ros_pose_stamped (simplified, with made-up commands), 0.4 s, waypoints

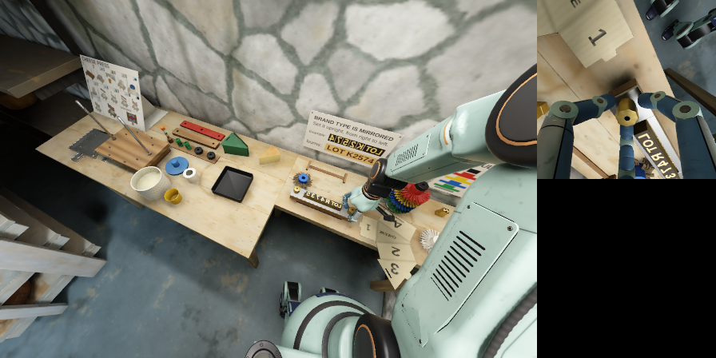R 358 -53 70, 0 1 -100, -26 97 1, 32, tips 0 -24 146, 21 12 146, -21 12 146. Base. Camera 41 221 717, 53 9 -84, 16 -99 0
pose: {position: {x: 0.3583, y: -0.0531, z: 0.0696}, orientation: {x: 0.131, y: -0.991, z: -0.003, w: 0.002}}
gripper: {position: 0.0324}
thumb: {thumb_x: 0.0000, thumb_y: -0.0240, thumb_z: 0.1463}
index: {index_x: 0.0213, index_y: 0.0120, index_z: 0.1464}
middle: {middle_x: -0.0209, middle_y: 0.0122, middle_z: 0.1462}
base: {forward: 0.0000, left: 0.0000, turn_left: 0.000}

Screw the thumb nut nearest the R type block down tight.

pose: {position: {x: 0.3586, y: -0.0534, z: 0.0702}, orientation: {x: 0.526, y: -0.851, z: -0.002, w: 0.003}}
gripper: {position: 0.0225}
thumb: {thumb_x: 0.0000, thumb_y: -0.0181, thumb_z: 0.1463}
index: {index_x: 0.0157, index_y: 0.0092, index_z: 0.1464}
middle: {middle_x: -0.0182, middle_y: 0.0106, middle_z: 0.1464}
base: {forward: 0.0000, left: -0.0001, turn_left: 0.000}
